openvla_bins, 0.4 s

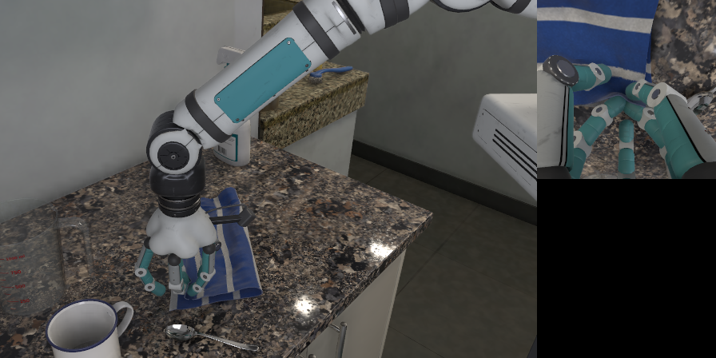R -133 167 797, -4 86 51, -65 37 -66, 38, tips 0 -38 147, 12 -4 148, 1 5 143, -22 30 146, -6 -4 144. Camera 583, 4 -86 -51

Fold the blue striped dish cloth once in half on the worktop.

128 129 128 128 128 128 56 128 128 128 128 128 128 128 128 128 128 128 128 128 128 128
